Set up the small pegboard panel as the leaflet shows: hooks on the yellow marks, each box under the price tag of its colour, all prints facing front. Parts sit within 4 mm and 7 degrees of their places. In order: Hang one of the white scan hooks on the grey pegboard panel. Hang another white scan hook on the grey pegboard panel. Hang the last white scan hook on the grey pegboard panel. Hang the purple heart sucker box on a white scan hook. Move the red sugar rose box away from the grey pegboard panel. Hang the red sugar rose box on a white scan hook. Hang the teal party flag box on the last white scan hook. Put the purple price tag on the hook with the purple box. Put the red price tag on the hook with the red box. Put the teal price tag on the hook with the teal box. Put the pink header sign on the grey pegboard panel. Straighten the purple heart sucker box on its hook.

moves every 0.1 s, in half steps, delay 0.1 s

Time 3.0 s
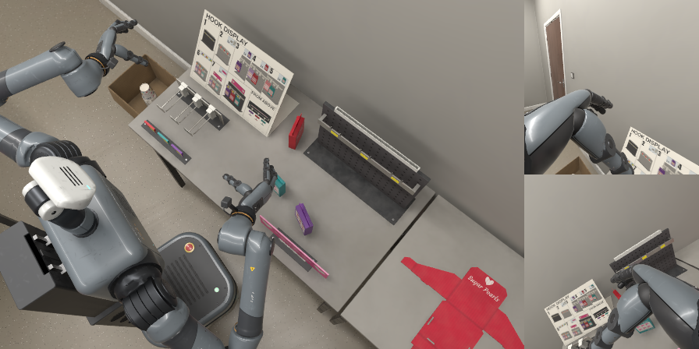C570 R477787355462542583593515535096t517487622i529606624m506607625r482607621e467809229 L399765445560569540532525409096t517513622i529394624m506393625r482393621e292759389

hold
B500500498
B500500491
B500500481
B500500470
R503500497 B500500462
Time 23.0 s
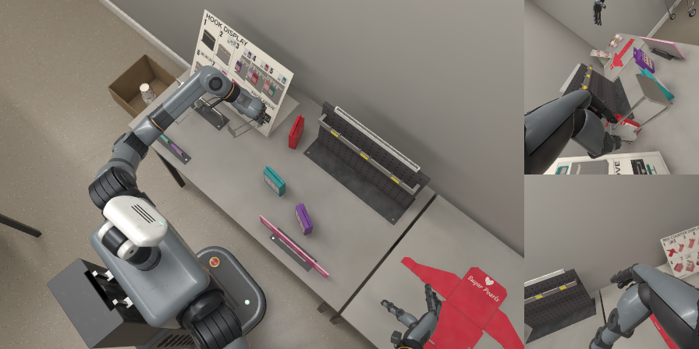C570 R580803272477562575596502527096t517487622i529606623m506607625r482607621e493813200 L482844424527595514418515556008t516472623i525440625m506455563r486458557e380826390

L522492486t504487497i499513495
L530490482500500503500
L543486473
L565480462501500504500
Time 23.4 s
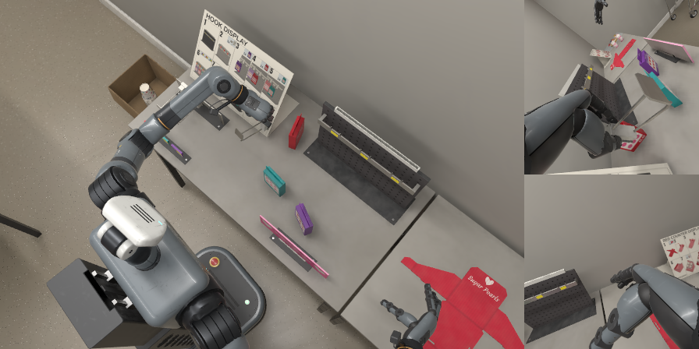C570 R580802272477562575596502527096t517487622i529606623m506607625r482607621e494813200 L488842420525596514418514556008t516472623i525440625m506455563r486458557e385825392

L582476451502498506500e569490509
L589474444504496507500e577488507
L591474437505496506500
L591476437507498505500
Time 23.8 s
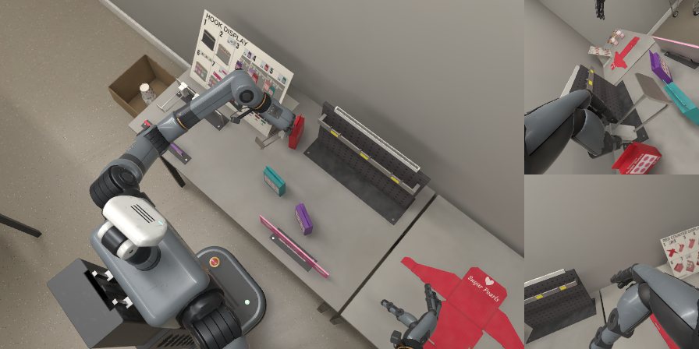C570 R580803272477562575596502527096t517487622i529606623m506607625r482607621e493813200 L506837409520597516416508554008t516472623i525440625m506455563r486458557e398822394

L590476436505498503500
L590478436505496503500
L590480436508496503500
L590480433508496501500
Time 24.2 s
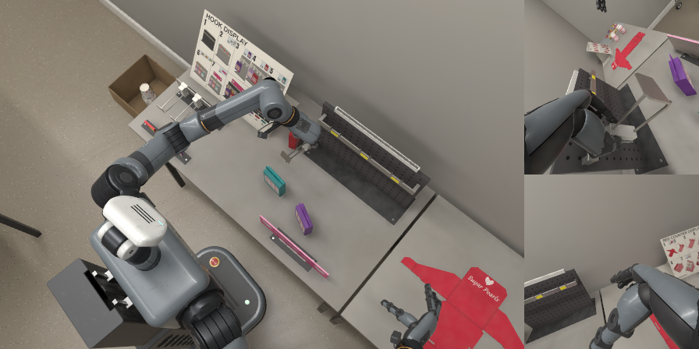C570 R580803272478562575596502527096t517487622i529606623m506607625r482607621e494813200 L526832395516596521415503553008t516472623i525440625m506455563r486458557e416817394

L590480433509496498500
L590480433510496496500e579470463
L590482433509498495500
L590484433509498492500
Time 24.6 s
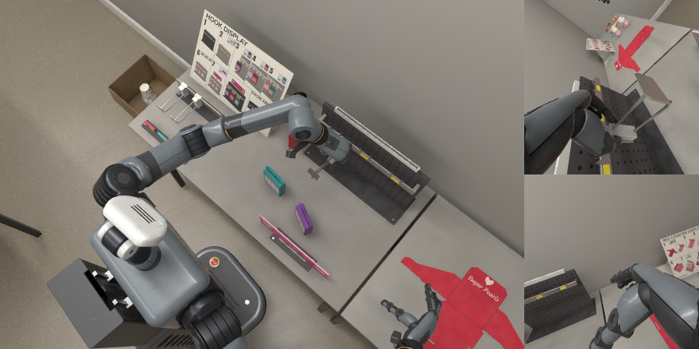C570 R580803272478562575596502527096t517487622i529606623m506607625r482607621e494813200 L545828381515595528414499550008t516472623i525440625m506455563r486458557e434810388

L590484436511498491500e565442468
L585484440509500487500e557436474
L576486450508500485500e548452467
L558492463505500488500e535472464
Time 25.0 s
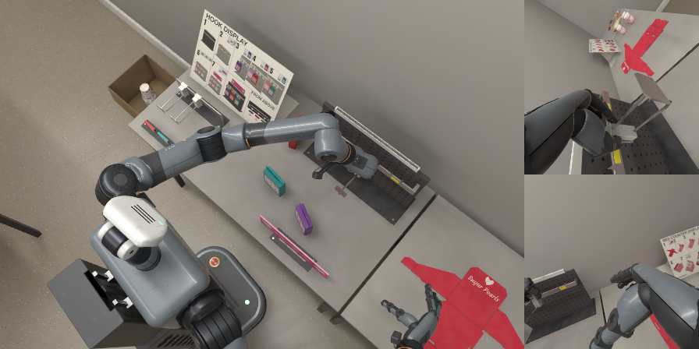C570 R580803272478562575596502527096t517487622i529606623m506607625r482607621e493813200 L564825368521591535413501550008t516472623i525440625m506455563r486458557e449798381

L540494476504500489500
L525496486502500490500
L521498487502500493500
L531496481502502490500e517480483
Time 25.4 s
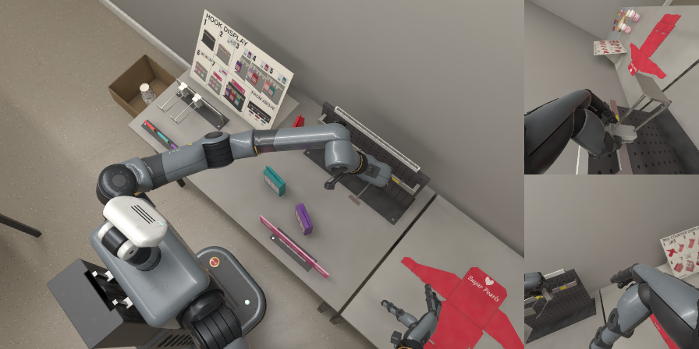C570 R580803272477562575596502527096t517487622i529606623m506607625r482607621e493813200 L573824363527589538413506549008t516472623i525440625m506455563r486458557e455793374

L542494475504502486500e520474477
L540494476504500486500
L531496484504500489500
L515498493502500493500
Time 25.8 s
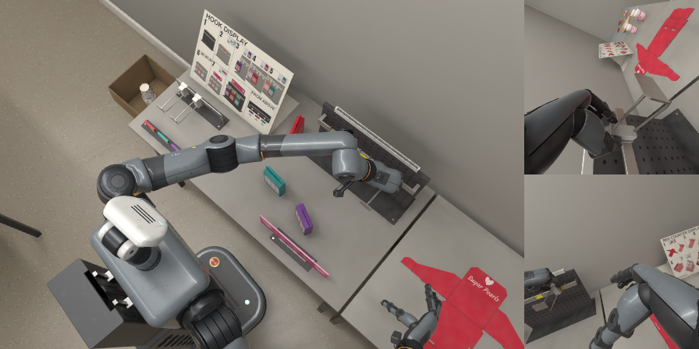C570 R580803272477562576596502527096t517487622i529606623m506607625r482607621e494813200 L581823358534585540414512550008t516472623i525440625m506455563r486458557e459789369

R498498501 L506498498
hold
hold
hold
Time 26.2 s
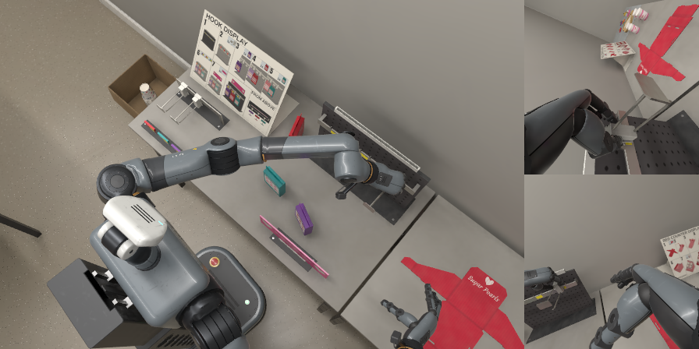C570 R580802272477562575596502527096t517487622i529606623m506607625r482607621e494813200 L583822358536584540414513550008t517472623i525440625m506455563r486458557e460788367

L504506505
L509512511500498497500
L513516512500496497500
L513518509e511482482
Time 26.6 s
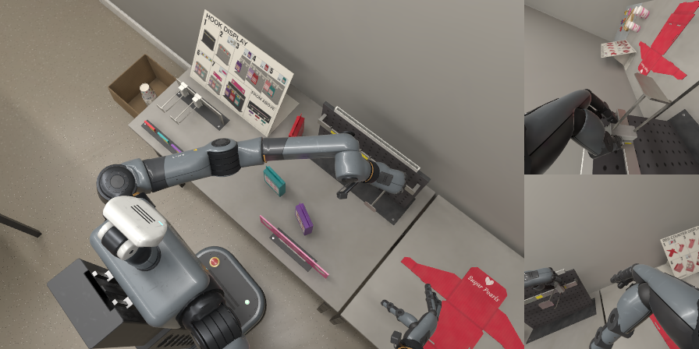C570 R580802272477562575596502527096t517487622i529606623m506607625r482607621e494813200 L584824359537584541414514549008t516472623i525440625m506455563r486458557e460788366

L507520505
L501520504502498499500
L498522501
L500522500
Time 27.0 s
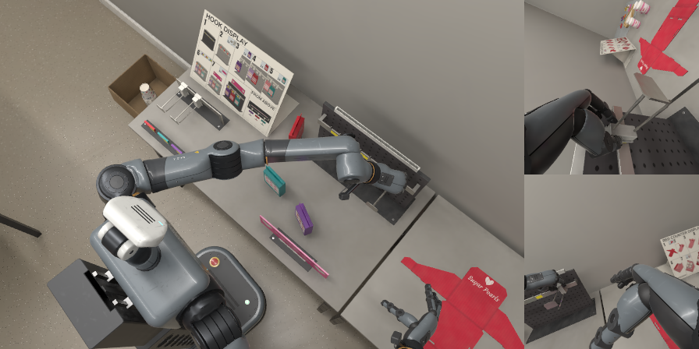C570 R580803272477562576596502527096t517487622i529606623m506607625r482607621e494813200 L586829360536583542413514548008t517472623i525440625m506455563r486458557e461786364

L500520500
L500516500e499498498
L500510500e502496499
Le500494500
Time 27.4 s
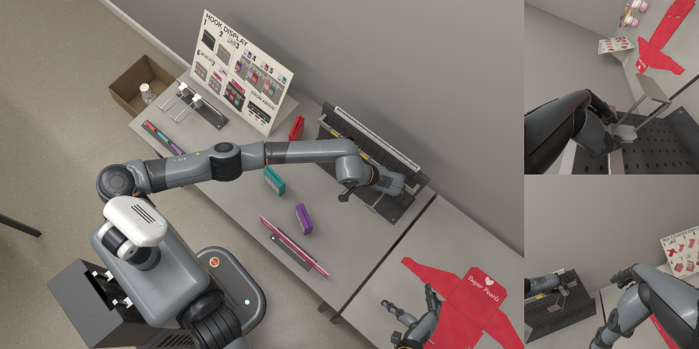C570 R580803272477562576596502527096t517487622i529606623m506607625r482607621e494813200 L586833360537583542413514548008t517472623i525440625m506455563r486458557e462787362

hold
Lt505487497i499512496
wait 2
Lt502493499i500506498
Lt499500500i500501500
Lt500501500i500499500
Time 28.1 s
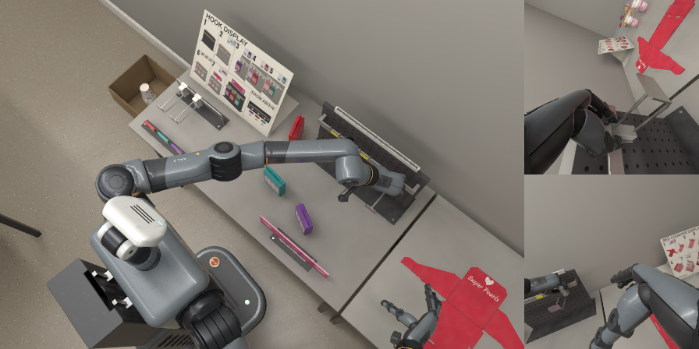C570 R580802272477562576596502527096t517487622i529606623m506607625r482607621e494813200 L586833360537583542413514548009t517473624i525439625m506455563r486458557e462786362

Lt500502500i500499500
Lt500502500i500498500
Lt500503500i500498500
Lt500507500i501489500m500501504r500501504
Lt501505500i501490500m500502507r500502506
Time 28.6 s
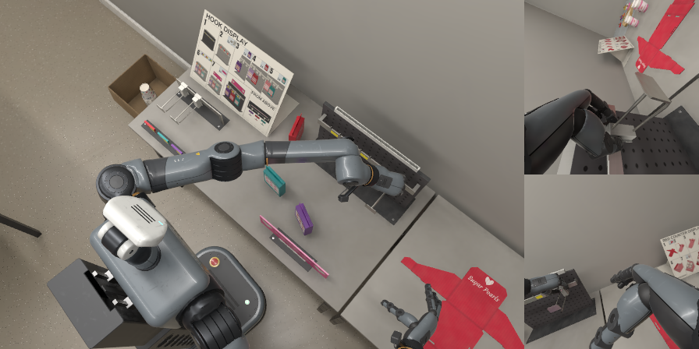C570 R580803272477562576596502527096t517487622i529606623m506607625r482607621e494813200 L586833360536583542413514548013t516475624i525437625m506455563r486458557e462786362

Li501493500m500501508r500502507
Lm500500506r500501505
Lm500499505r500500504
hold
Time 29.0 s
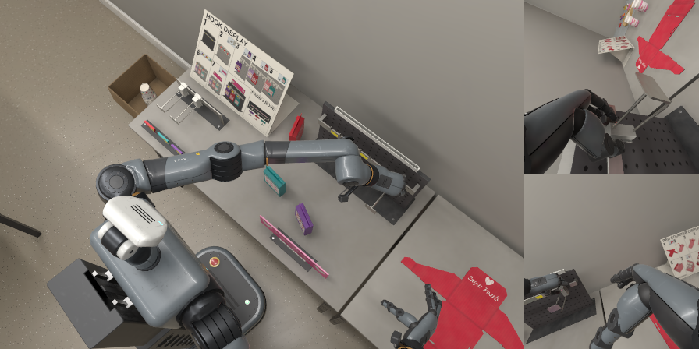C570 R580802272477562575596502527096t517487622i529606623m506607625r482607621e494813200 L586833360536583542413514548022t517480624i526427625m506457572r487460564e462786362

L496492495m500500502
L490476488
L480458483
L470446478498500501500
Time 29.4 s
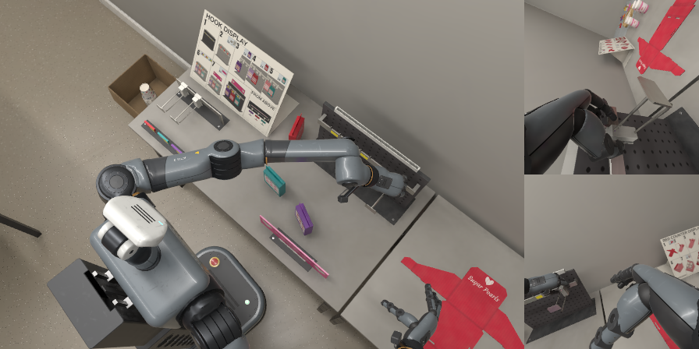C570 R580803272477562576596502527096t517487622i529606623m506607625r482607621e494813200 L585831359537583542413514548022t517480624i526427625m506456575r487460566e461786365

L456452498495502504500
L439468537492506509500
L426486567492506512500
L421496576491506511500
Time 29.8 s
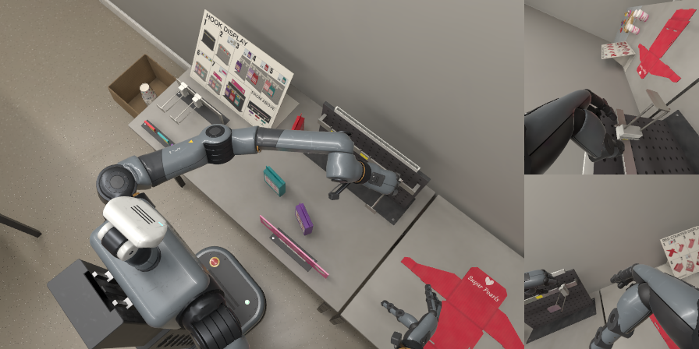C570 R580803272477561576596502527096t517487622i529606623m506607625r482607621e494813200 L576821359535585539414513549022t517480624i526427625m506456575r487460566e455786378

L418500576491506511500
L418502573492508509500
L418504571492506507500
L415508570492506507500
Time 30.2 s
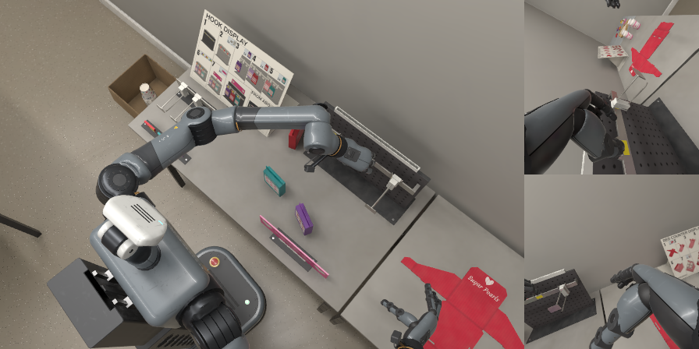C570 R580802272477562575596502527096t517487622i529606623m506607625r482607621e494813200 L558821375531589532416510553022t517480624i526427625m506456575r487460566e440791393

L414510572494506505500
L415512570494504502500
L413516567496504501500
L412516566496504501500
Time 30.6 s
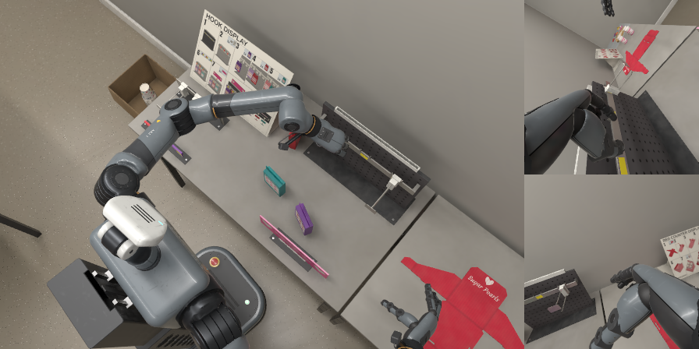C570 R580802272477562576596502527096t517487622i529606623m506607625r482607621e494813200 L540823389530591527417511555022t517480624i526427625m506456575r487460566e422796403

L413518565497504500500
L412520563
L410522562499502498500
L410522562499502498500
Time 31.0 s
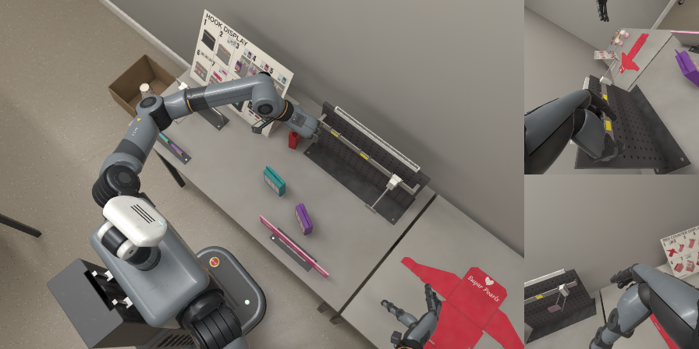C570 R580802272477562576596502527096t517487622i529606623m506607625r482607621e494813200 L521827403531592525419512557022t517480624i526427625m506456575r487460566e403800407

L409524560500502497500
L411524556500502497500
L408528556500502497500
L410528554503500497500
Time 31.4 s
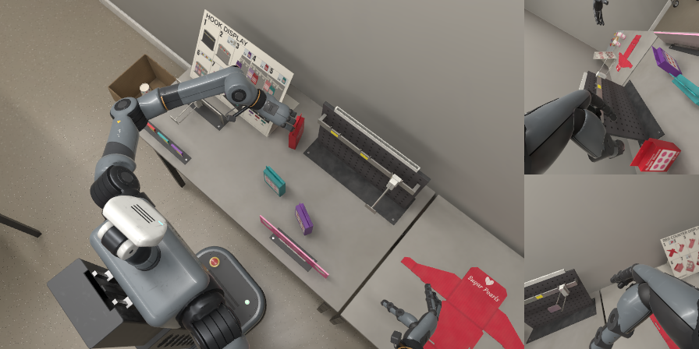C570 R580802272477562576596502527096t517487622i529606623m506607625r482607621e494813200 L501832415534591524420514559022t517480624i526427625m506456575r487460566e383802407

L410528554503500497500
L410528552503500497500
L409530547503498497500
L407532546503498497500
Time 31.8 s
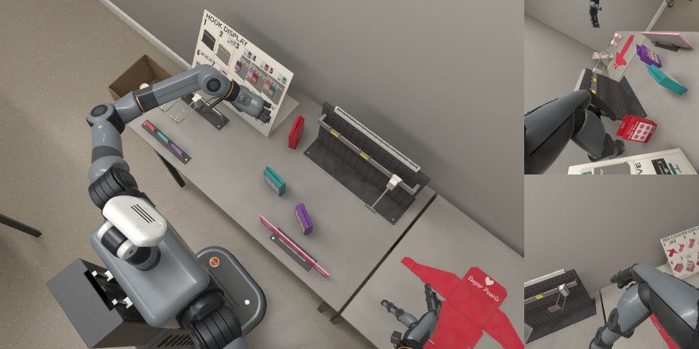C570 R580802272477562576596502527096t517487622i529606623m506607625r482607621e494813200 L482837426537590525421515559022t517480624i526427625m506456575r487460566e366802402

L407534546505496496500
L406534544505496496500
L406532541506496498500e449510459
L405534540506496498500
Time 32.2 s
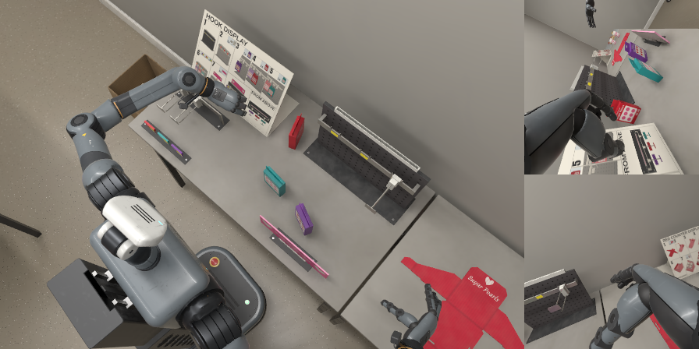C570 R580802272477562576596502527096t517487622i529606623m506607625r482607621e494813200 L461844436539587529420516558022t517480624i526427625m506456575r487460566e352803394

L405536537506496498500
L405536537506494498500
L405534534506494498500
L404536533506492498500
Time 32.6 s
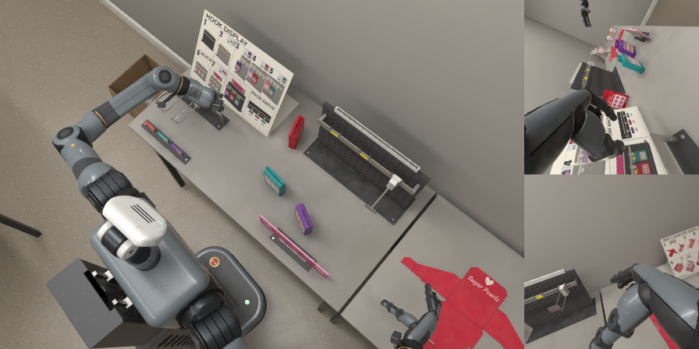C570 R580802272477562576596502527096t517487622i529606623m506607625r482607621e494813200 L441851445540585534419516556022t517480624i526427625m506456575r487460566e342805385

L409534529507492499500
L414532526506492500500
L430526520504494499500
L451520513503496500500
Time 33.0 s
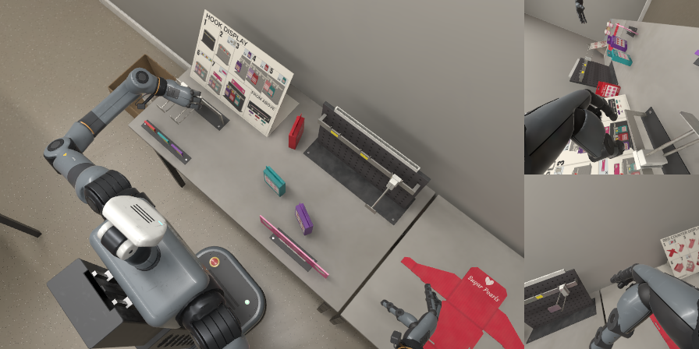C570 R580802272477562576596502527096t517487622i529606623m506607625r482607621e494813200 L421858451540583540416515552022t517480624i526427625m506456575r487460566e336807377

L472510508503498500500
L490504504
L496502501500498500500
hold
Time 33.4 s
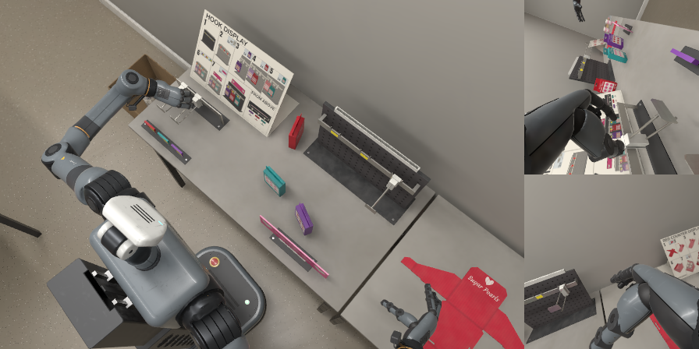C570 R580802272477562575596502527096t517487622i529606623m506607625r482607621e493813200 L413861453539582542415515551022t517480624i526427625m506456575r487460566e335808374

L500500500
hold
hold
L507512508
L512526514498500501500
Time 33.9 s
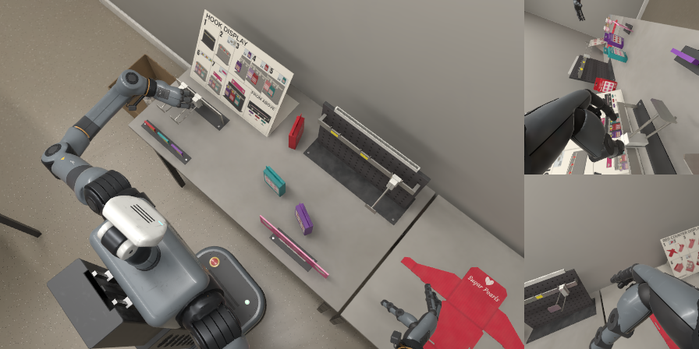C570 R580802272477562575596502527096t517487622i529606623m506607625r482607621e494813200 L413861453539582542415515550022t517480624i526427625m506456575r487460566e335808374

L517536517
L520538520498500501500
L517536520
L513532515t500497500i500504500
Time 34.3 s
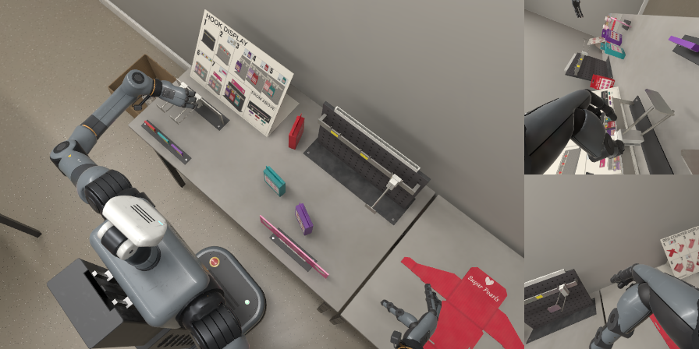C570 R580802272477562575596502527096t517487622i529606623m506607625r482607621e494813200 L417868457539582541415515550022t517480624i526427625m506456575r487460566e340812378

L512526511t500495500i500506500
L511520509t500495500i500506500
L505512506t500496500i500506500
L501504502498500501500t500496500i500506500
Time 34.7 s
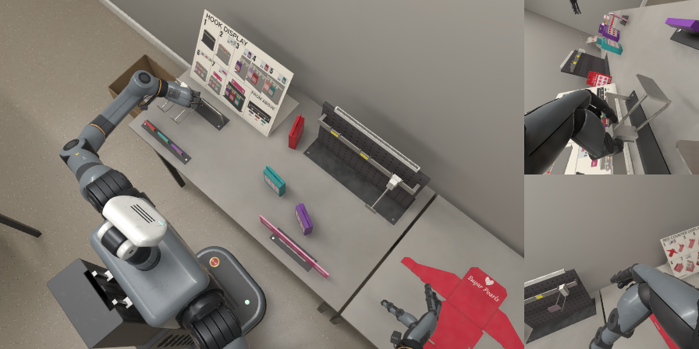C570 R580802272477562575596502527096t517487622i529606623m506607625r482607621e494813200 L419874460539582541415515550015t517476624i525432625m506456575r487460566e345815381

Lt499496500i499506500
Lt499496500i499507500
Lt500499500i500503499
Lt501494498i499507497m500500499r500500499
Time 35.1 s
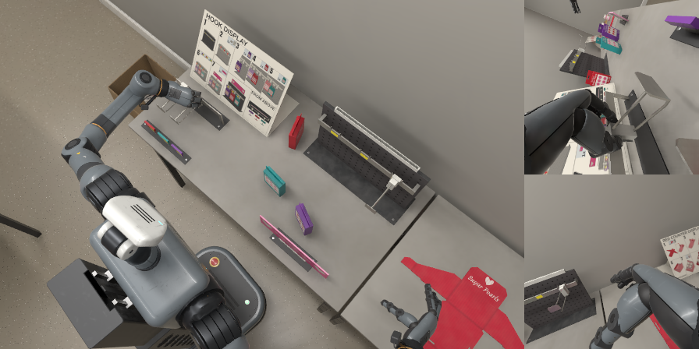C570 R580802272477562575596502527096t517487622i529606623m506607625r482607621e494813200 L420875460538583541415515550009t516473624i525438626m506456575r487460566e346815381

Lt502489497i499511496m500500497r500500497
Lt502486496i499513495
Lm500500497r500500497
Li499514495m500500497r500500497
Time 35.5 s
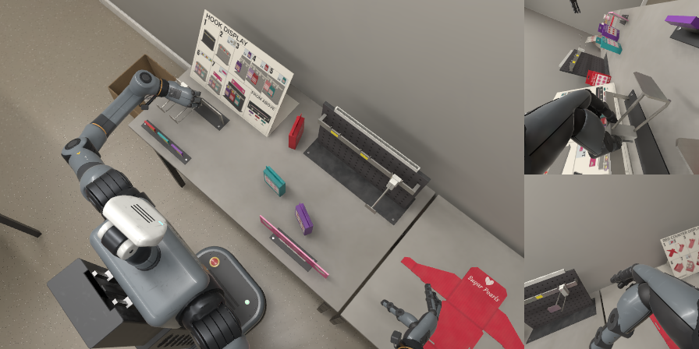C570 R580802272477562575596502527096t517487622i529606623m506607625r482607621e494813200 L420875460538583541415514550008t516472623i525440625m506456572r487460564e346815381

Lm500500497
Lt503487497m500500497r500500497
hold
L497500500m500500497r500499497
hold
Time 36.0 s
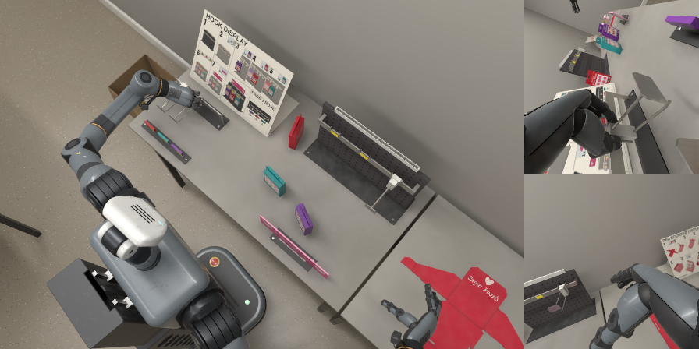C570 R580802272477562575596502527096t517487622i529606623m506607625r482607621e494813200 L420875460538583541415514550008t516472623i525440625m506456568r487460560e346815381

Lm500500497r500499498
hold
hold
L500482500m500499499r500499499e495498497
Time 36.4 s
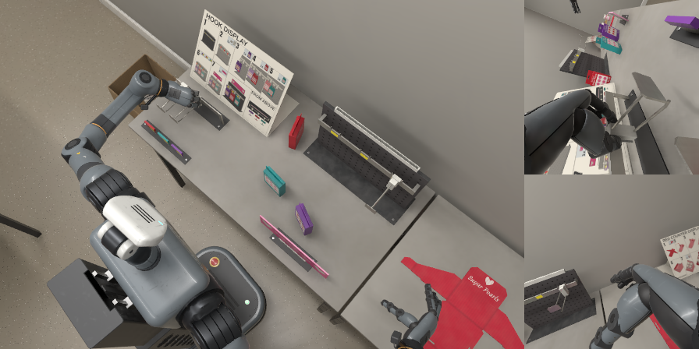C570 R580802272477562575596502527096t517487622i529606623m506607625r482607621e494813200 L419875460538583541415514550007t516472623i525440625m506456565r487458557e346815381

L502460499
L515444493
L534438484500502503500
L560448472497506505500
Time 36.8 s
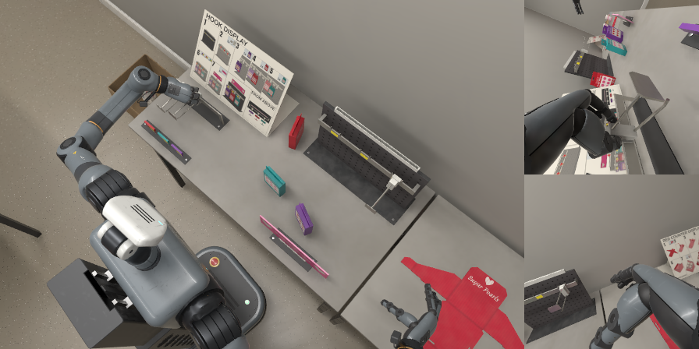C570 R580802272477562575596502527096t517487622i529606623m506607625r482607621e494813200 L421866459538583541415514550008t516472623i525440625m506455564r486457556e344812381

L582462464495508504500
L592468457495508504500
L591468453497508505500
L589470450498508504500
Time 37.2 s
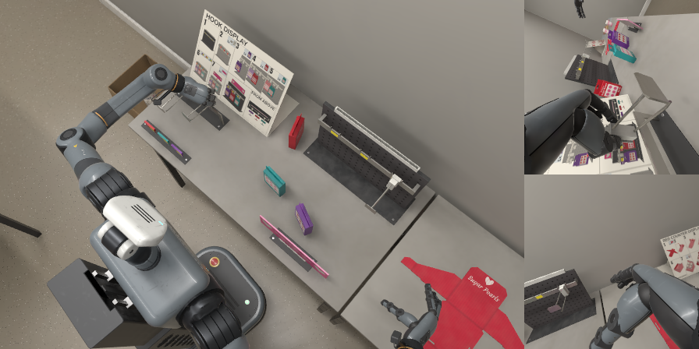C570 R580802272477562575596502527096t517487622i529606623m506607625r482607621e494813200 L439858451536586536417512554008t516472623i525440625m506455564r486457556e345807386

L590472448497506503500e531498526
L590472448497506503500
L589474447498506501500
L589476447500506500500
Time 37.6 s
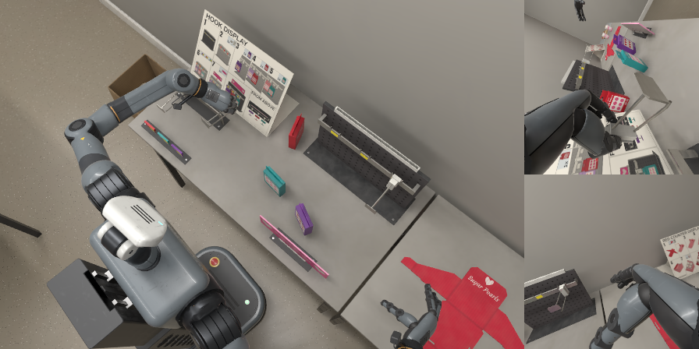C570 R580802272478562575596502527096t517487622i529606623m506607625r482607621e494813200 L458852440535587533419510558008t516472623i525440625m506455564r486457556e351805392

L588476445500506500500
L586476444498506501500
L587476441
L587476441500502500500
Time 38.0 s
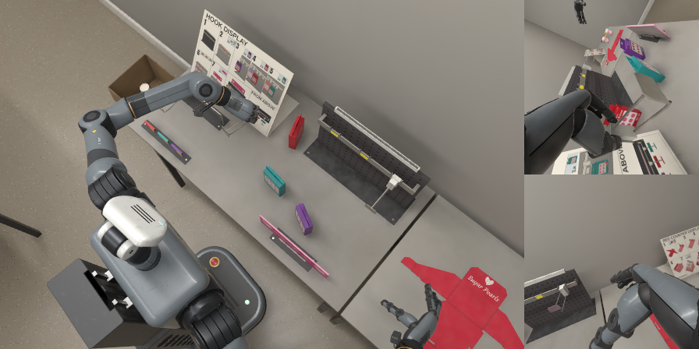C570 R580802272478562575596502527096t517487622i529606623m506607625r482607621e494813200 L478847427535588532421509561008t516472623i525440625m506455564r486457556e361804399

L585476442502502499500e564508519
L587478441t504486496
L585478442
L587476441502502499500
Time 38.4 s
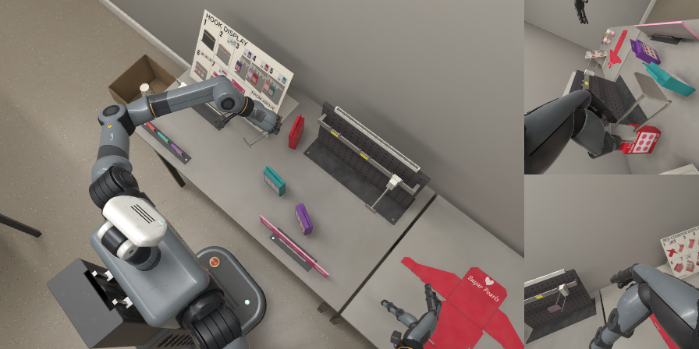C570 R580802272478562575596502527096t517487622i529606623m506607625r482607621e494813200 L497842415536588532422509562008t517472623i525440625m506455564r486457556e375805404

L587476441
L585476442500498497500
L588474443502496496500
L586472444502496496500
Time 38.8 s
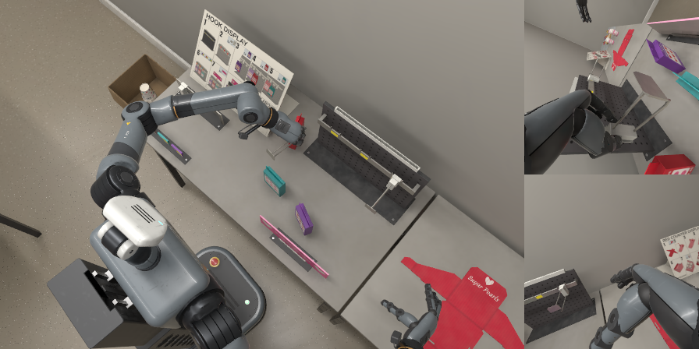C570 R580803272478562575596502527096t517487622i529606623m506607625r482607621e494813200 L516837402536587533422509561008t517472623i525440625m506455564r486457556e393805406

L588472445502496496500
L587472448502494496500
L587472448502492496500
L589470450502490496500
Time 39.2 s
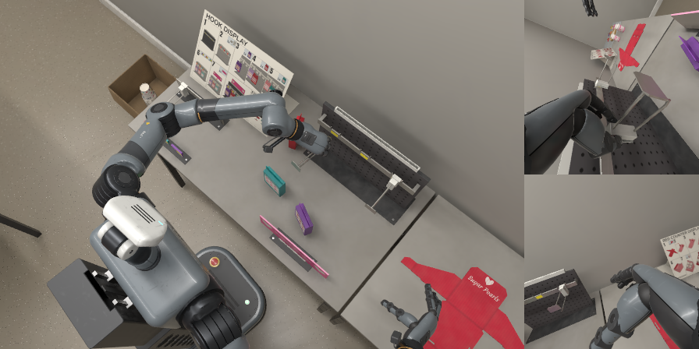C570 R580802272478562575596502527096t517487622i529606623m506607625r482607621e494813200 L535831391537586536419510558008t517472623i525440625m506455564r486457556e412804404

L589470453500490494500
L585470458500490494500
L575472464502490496500
L554478474502492496500
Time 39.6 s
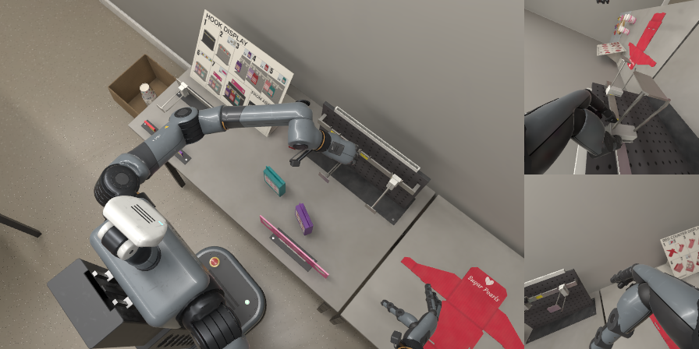C570 R580803272478562575596502527096t517487622i529606623m506607625r482607621e494813200 L554825381536585539416512552008t517472623i525440625m506455564r486457556e431799397

L535486486
L517494496500498497500
L506496498
hold
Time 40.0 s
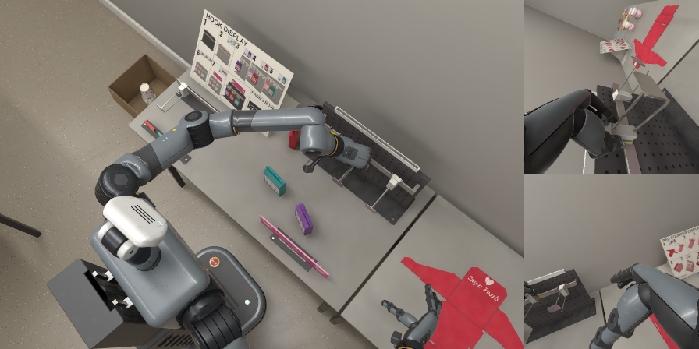C570 R580803272477562575596502527096t517487622i529606623m506607625r482607621e494813200 L561823378536584541414513550008t517472623i525440625m506455564r486457556e439796392

hold
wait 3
L500500503
hold
hold
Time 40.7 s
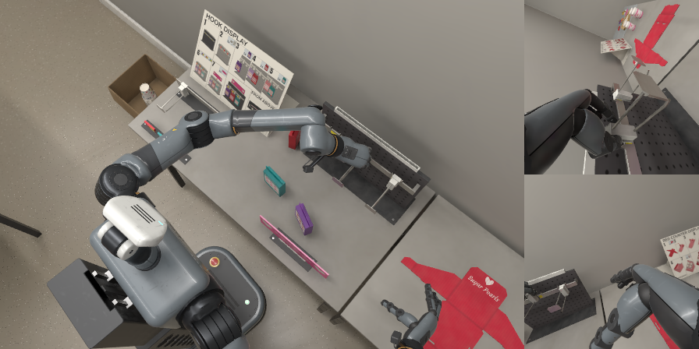C570 R580802272477562575596502527096t517487622i529606623m506607625r482607621e494813200 L561823378536584541414513550008t517472623i525440625m506455564r486457556e439796392

hold
L504506505499500498500
L509512511
L510516512497500497500
L511518509
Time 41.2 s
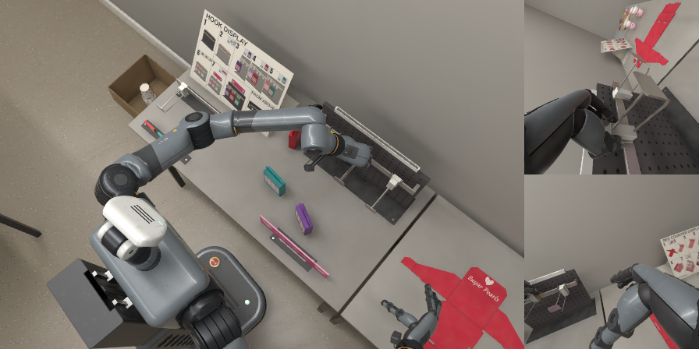C570 R580802272477562576596502527096t517487622i529606623m506607625r482607621e494813200 L562824380537584540414514550008t517472623i525440625m506455564r486457556e440797391

L505522506
L501520502
L500520500
L500522500
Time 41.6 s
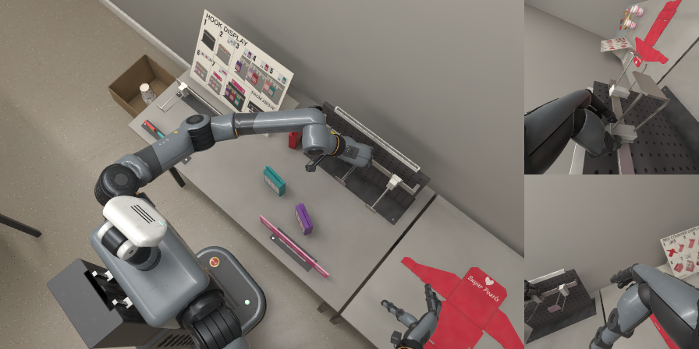C570 R580802272477562576596502527096t517487622i529606623m506607625r482607621e494813200 L563829381538584539415515550008t517472623i525440625m506455564r486457556e440798390

L498522501
L498518501
L500510500
L500504500
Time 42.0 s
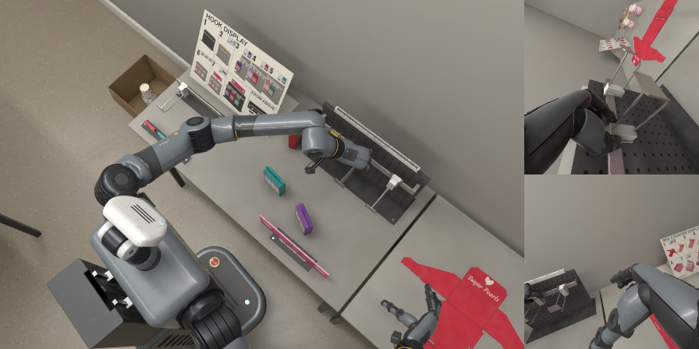C570 R580802272477562575596502527096t517487622i529606623m506607625r482607621e494813200 L563833381538584540415515550008t517472623i525440625m506455564r486457556e439800390

L500504500500498500500
hold
L501504502500500500500
hold
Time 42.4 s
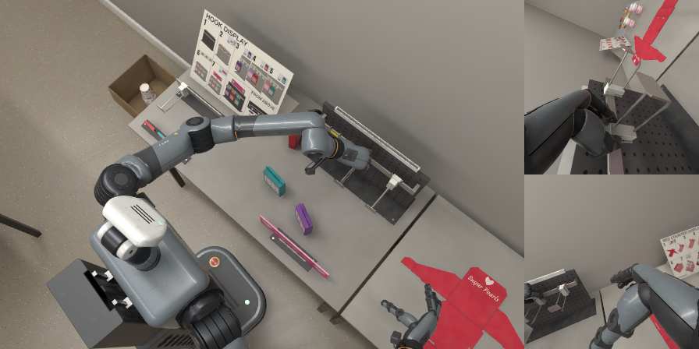C570 R580802272477562575596502527096t517487622i529606623m506607625r482607621e494813200 L563833381538583540414516549008t517472623i525440625m506455564r486457556e439800390

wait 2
Lt502493499i500507498
Lt500499500i500500501
Lt500501500i500499500
Lt500501500i500499500
Lt500502500i500498499
L500500500t500503500i500497500
